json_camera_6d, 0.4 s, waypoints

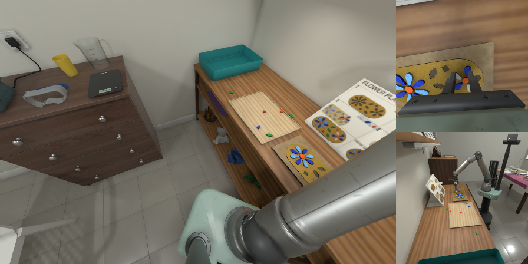R 625 223 560, 0 56 83, 32 78 -54, 29. Base. Camera 640, 0 -57 -82
{"arm": {"position": [0.625, 0.223, 0.560], "rotation": [0.948, -0.262, 0.179, 0.317, 0.783, -0.535], "gripper": 0.029}, "base": [0.000, 0.000, 0.000]}

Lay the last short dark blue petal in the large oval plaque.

{"arm": {"position": [0.529, 0.114, 0.609], "rotation": [0.875, -0.402, 0.270, 0.484, 0.722, -0.495], "gripper": 0.029}, "base": [0.000, 0.000, 0.000]}
